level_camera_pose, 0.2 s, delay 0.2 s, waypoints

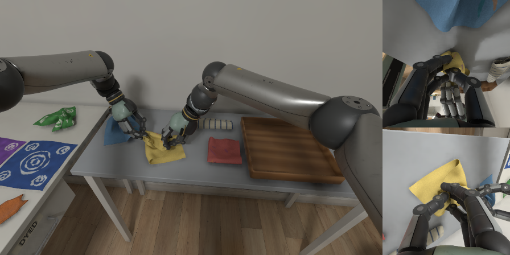R -78 489 481, -50 87 4, -86 -50 8, 0, tips 0 -3 145, 23 -1 144, 0 13 149, -23 -5 144. L -192 488 527, 45 87 -21, 54 -8 83, 0, tips 0 5 145, 23 1 144, 0 -11 150, -23 2 144. Base. Camera 551, 0 66 75, 100 0 0
R480622370450587504414450508000t500500500i500500500m500500500r500500500 L452622382545587479554492583000t500500500i500500500m500500500r500500500 B500500500

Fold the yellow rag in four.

R482620370450587504414450507000t500513493m500485495 L452622382545587479554492584000t500487493m500516494 B501500500
